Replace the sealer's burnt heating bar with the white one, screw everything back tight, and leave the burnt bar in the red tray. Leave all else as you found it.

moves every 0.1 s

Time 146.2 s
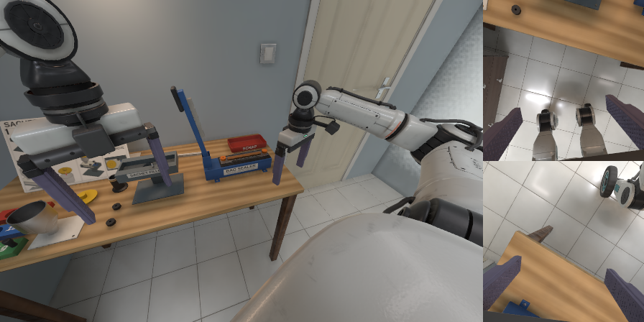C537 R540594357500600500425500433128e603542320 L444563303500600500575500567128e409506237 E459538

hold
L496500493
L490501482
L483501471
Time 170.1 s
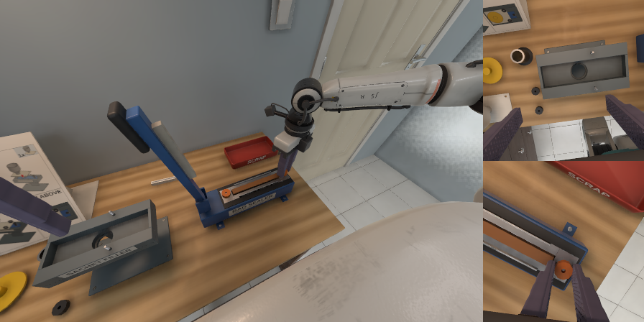C547 R534606339500600500571500570027e603521312 L415561266500600500591500542128e372514208 E476547

R499500500500445500500
R499500500500446500500
R499500500500446500500
R499500500500445500500e500499500
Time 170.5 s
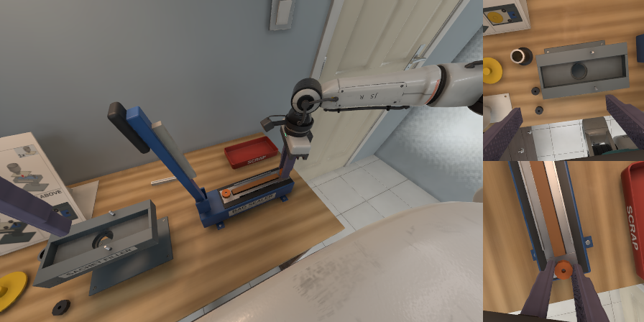C547 R534606339500600500486500599027e603522313 L415562266500600500591500542128e372515208 E476547

R499500500500445500500
R499500500500446500500
R499500500500446500500
R499500500500445500500e500499500
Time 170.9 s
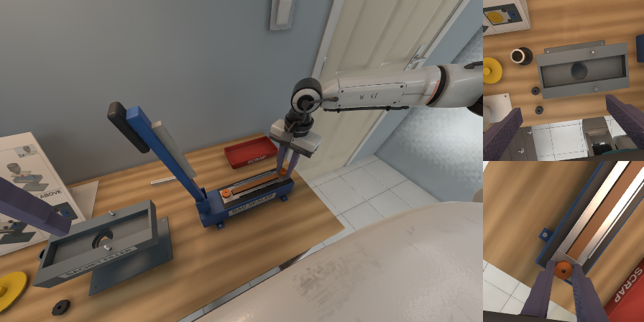C547 R534606339500600500417500556027e603522313 L415561266500600500591500542128e372515208 E476547

R499501500500445500500
R499501500500445500500
R499501500500446500500
R499501500500446500500e500499500
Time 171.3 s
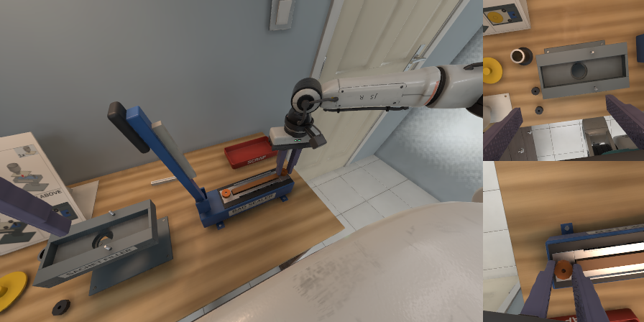C547 R534606339500600500403500476027e603523313 L415561266500600500591500542128e372515208 E476547

R500501500500445500500
R500501500500449500510
R500501500500469500508
R499501500500489500500
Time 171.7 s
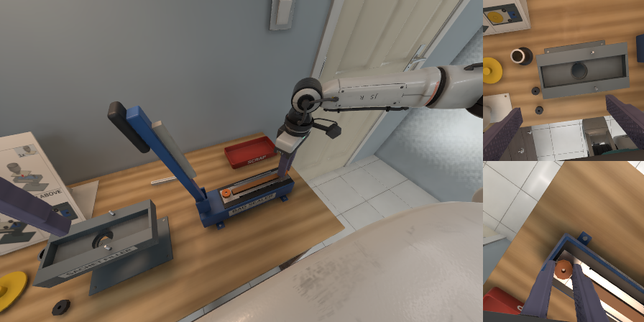C547 R534606339500600500440500420027e603523313 L415561266500600500591500542128e372514208 E476547

hold
hold
hold
R501500500
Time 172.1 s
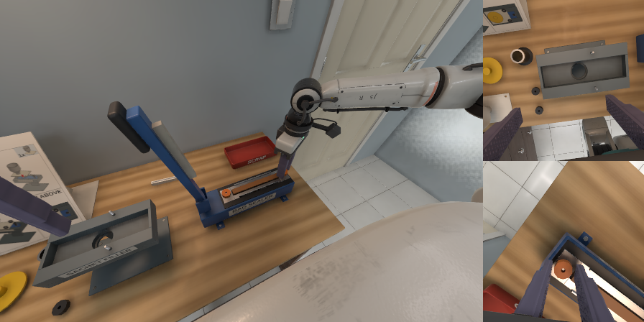C547 R534606339500600500441500419035e603523313 L415561266500600500591500542128e372514208 E476547

hold
hold
hold
R500500500500523500500e500498500
R500500500500546500500
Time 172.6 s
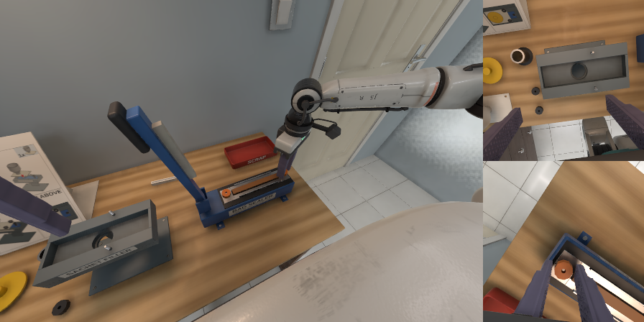C547 R534606339500600500430500428035e603523313 L415561266500600500591500542128e372514208 E476547

R500500500500554500500
R500500500500555500500e499497500
R500500500500555500500
R500499500500554500500
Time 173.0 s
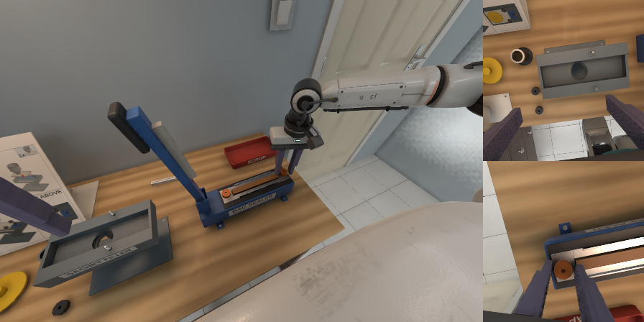C547 R534606339500600500400500503035e603522313 L415562266500600500591500542128e372515208 E476547

R500500500500554500500
R500500500500555500500e500498500
R500500500500555500500
R500500500500554501500
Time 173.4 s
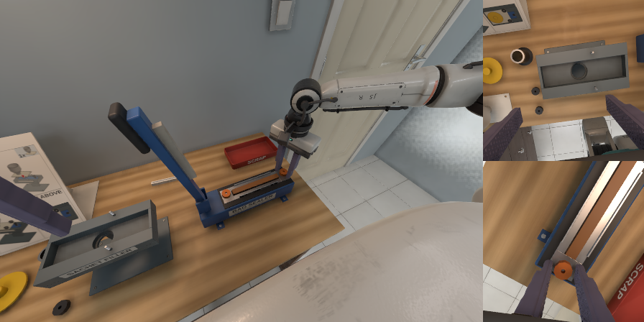C547 R534606339500600500435500576035e603522313 L415562266500600500591500542128e372515208 E476547

R500500500500554501500e500498499
R500500500500554500500
R499500500500554500500
R500500500500555500500
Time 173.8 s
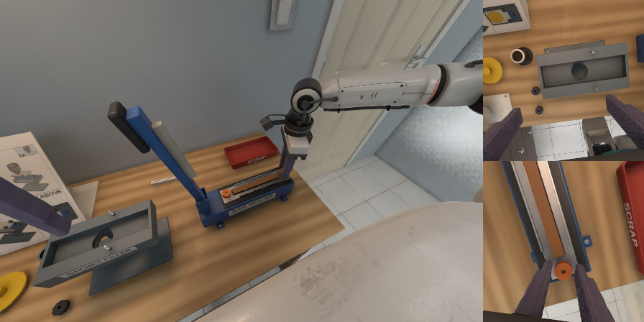C547 R534606339500600500502500600035e603521313 L415561266500600500591500542128e372514208 E476547

R501500500500555500500e499497500
R500500500500554500500
R499500500501554500500
R500500500501554500500
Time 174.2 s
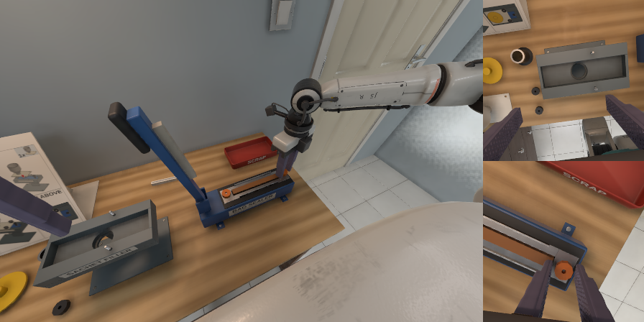C547 R534606339500600500582500558035e603521313 L415562266500600500591500542128e372515208 E476547

R500500500500554500500e499496500
R500500500500555500500
R500500501500555500500
R500500500500554501500
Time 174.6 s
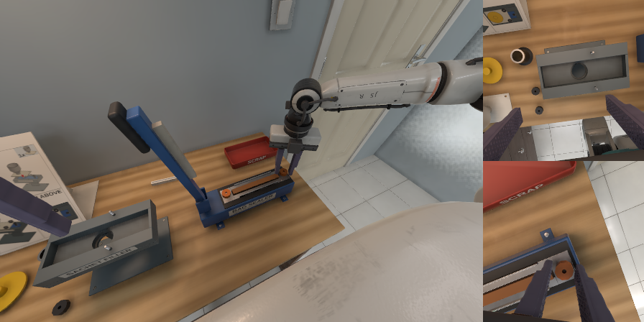C547 R534606339500600500598500478035e602520313 L415562266500600500591500542128e372515208 E476547

R500500500500554501500e499499500
R500500500500551500500
R500500500500531500500
R500500500500511500500
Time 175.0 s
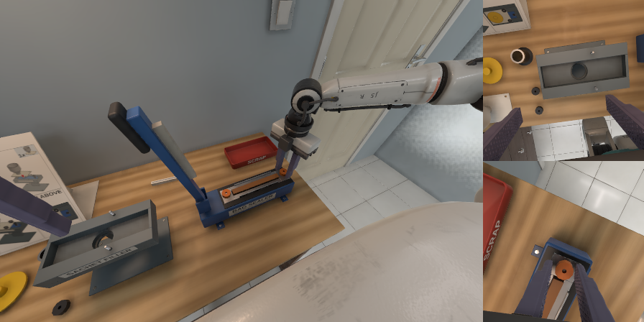C547 R534606339500600501562501422035e603520313 L415562266500600500591500542128e372515208 E476547

hold
R500500500500500500465
hold
hold
hold
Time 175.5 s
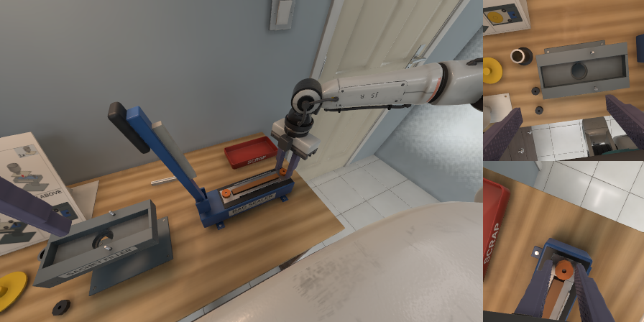C547 R534606339500600500561500421029e602520313 L415562266500600500591500542128e372515208 E476547

hold
hold
R500500500500496500500
R500500500500476500500
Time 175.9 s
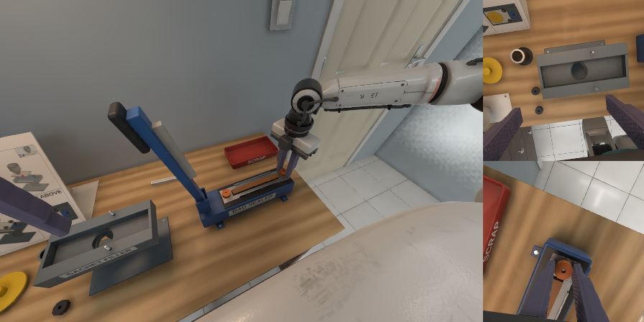C547 R534606339500600500567500425027e602520313 L415562266500600500591500542128e372515208 E476547

R500500500500456500500e500500500
R500500500500448500500
R500500500500446500500
R500500501500445500500e498500501
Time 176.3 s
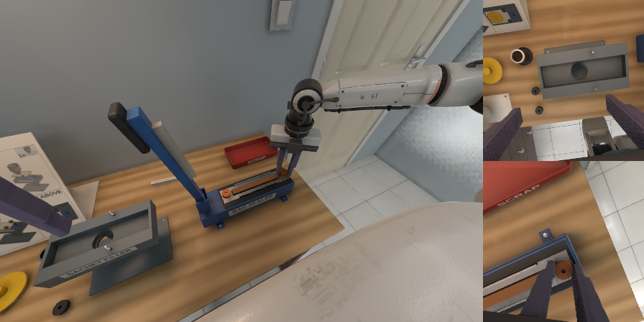C547 R534606339500600500599500485027e603521312 L415562266500600500591500542128e372515208 E476547

R499500501500445500500
R499500501501446500500
R499500501501446500500e500501500
R499500500501445500500
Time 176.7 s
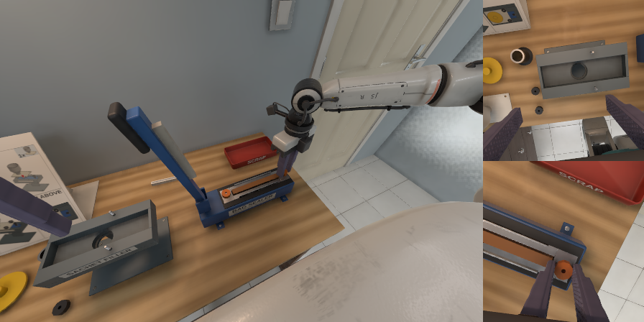C547 R534606339500600500571500570027e603521312 L415562266500600500591500542128e372515208 E476547

R499500500501445499500
R499500500501446499500e499500501
R499500500500446500500
R499500500500445500500e500499500
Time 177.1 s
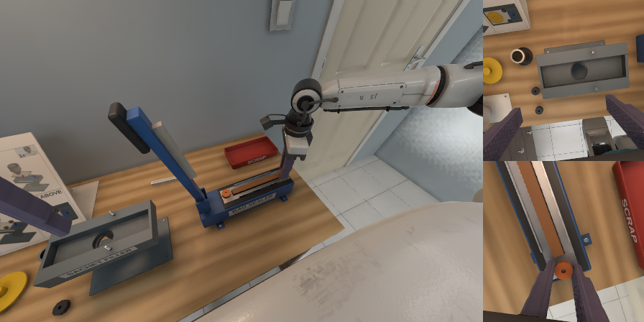C547 R535606339500600500496500600027e603522313 L415562266500600500591500542128e372515208 E476547

R499500500500445500500
R499500500500445500500
R499500500500446500500e500500500
R499500500500446500500
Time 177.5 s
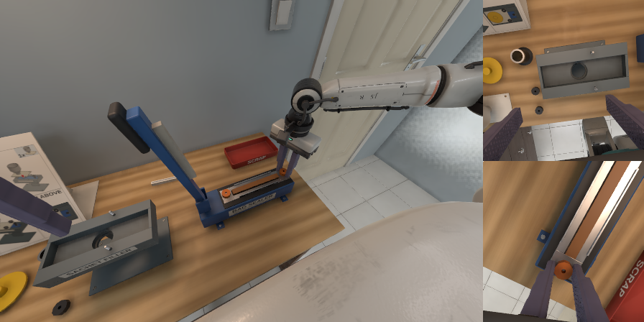C547 R534606339500600500430500572027e603522313 L415562266500600500591500542128e372515208 E476547

R499501500500445500500
R499501500500445500500e501501500
R499501500500446500500
R499501500500446500500
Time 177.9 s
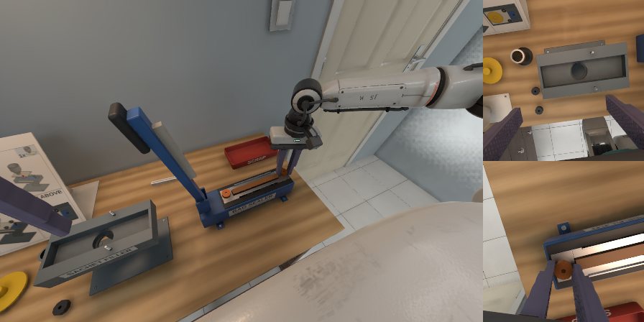C547 R534606339500600500400500497027e603523313 L415562266500600500591500542128e372515208 E476547

R499501500500445500500e500499500
R500501500500445500500
R500501500500449500510
R500501500500469500508
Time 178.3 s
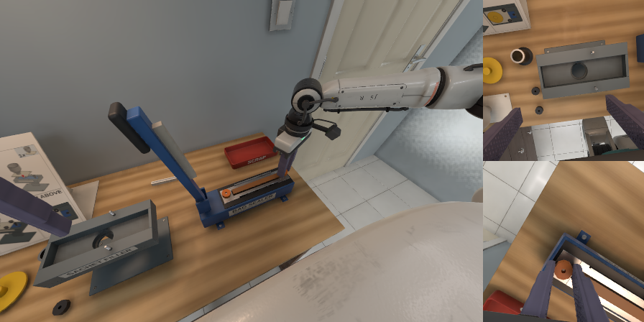C547 R534606339500600500438500422027e603523313 L415562266500600500591500542128e372515208 E476547

R500501500501490500500
hold
R500501500500500500500
hold
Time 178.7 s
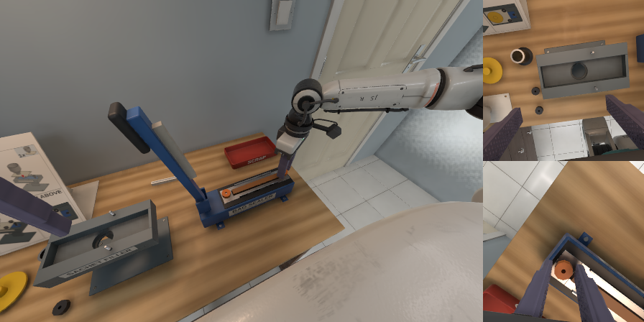C547 R534606339500600500441500419035e603523312 L415562266500600500591500542128e372515208 E476547

hold
hold
R500500500500523500500e497496501
R500500500500546500500
R500499500500554500500
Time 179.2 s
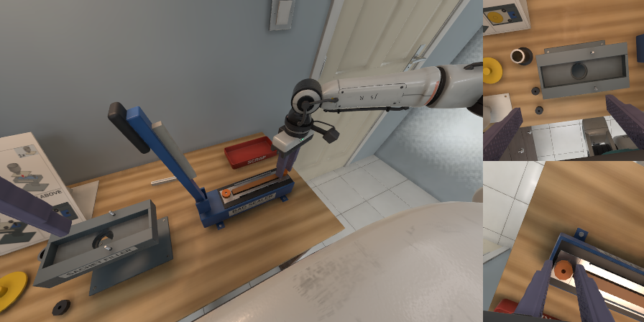C547 R534606339500600500417500444035e603522313 L415562266500600500591500542128e372515208 E476547

R500500500500555500500
R500500500500555500500e500498500
R500500500500554500500
R500500500500554501500
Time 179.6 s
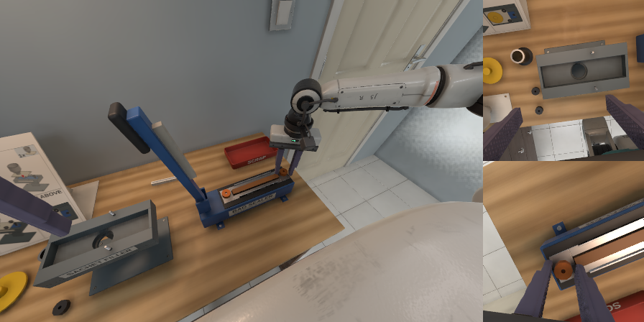C547 R534606339500600500403500524035e603522313 L415562266500600500591500542128e372515208 E476547

R500500500500554501500e499499500
R500500500500554500500
R499500500500555500500
R500500500500555501500e500497499
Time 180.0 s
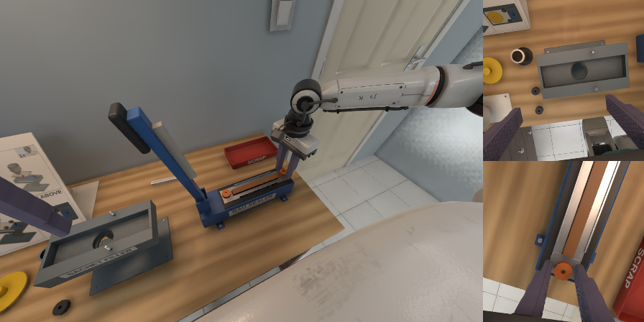C547 R534607339500600500452500588035e603522313 L415562266500600500591500542128e372515208 E476547

R500500500500554501500
R500500500500554500500
R500500500500554500500
R500500501500555500500
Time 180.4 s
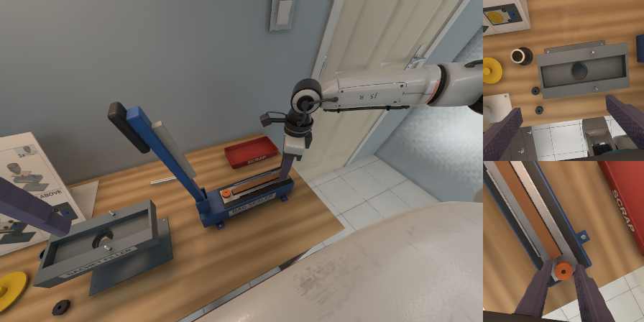C547 R534606339500600500532500595035e603521313 L415562266500600500591500542128e372515208 E476547

R500500500500555500500e500498500
R500500500500554500500
R500500500500554500500
R500500500500554500500e499497500
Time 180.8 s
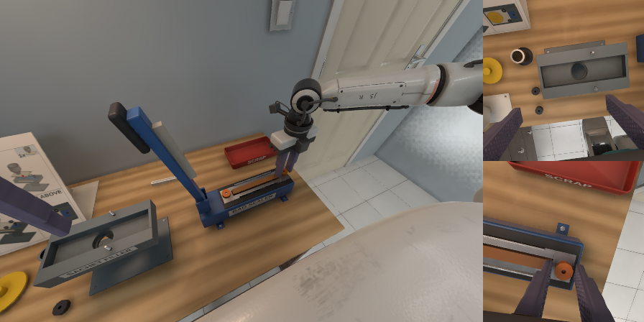C547 R534606339500600500592500540035e603521313 L415562266500600500591500542128e372515208 E476547

R500500500500554500500
R500500500501555500500
R500500500500555500500
R500500500500554501500e500496499
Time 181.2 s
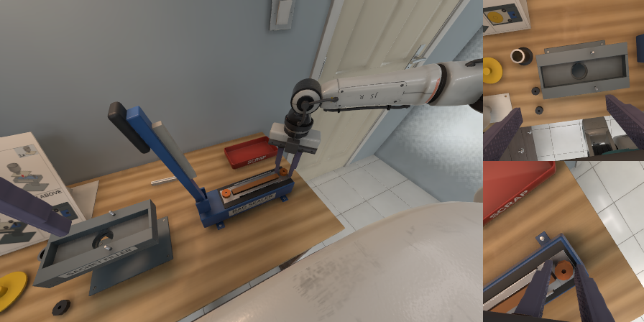C547 R534606339500600500591500459035e602521313 L415562266500600500591500542128e372515208 E476547

R500500500500550500500
R500500500500531500500
R500500500500511500500
hold
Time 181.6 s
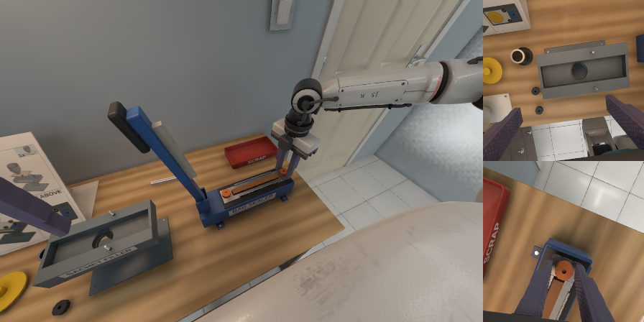C547 R534606339500600500561500421035e602520312 L415561266500600500591500542128e372514208 E476547

R500500500500500500465
hold
hold
hold
hold
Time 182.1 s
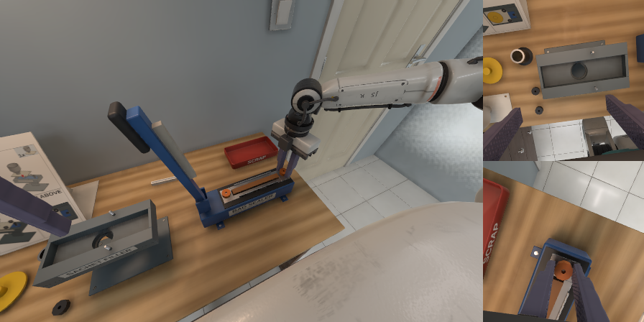C547 R534606339500600500561500421027e602520313 L415561266500600500591500542128e372514208 E476547

hold
R499500500500496500500
R499500500500477500500
R499500500500456500500
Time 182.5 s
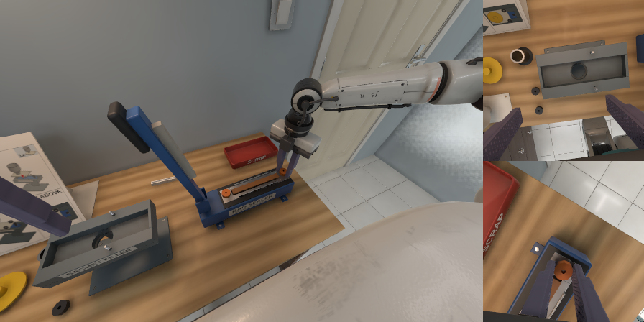C547 R534606339500600500572500431027e602520313 L415561266500600500591500542128e372514208 E476547

R499500500500447500500
R500500500500445500500e500500500
R500500500500445500500
R499500500500445500500
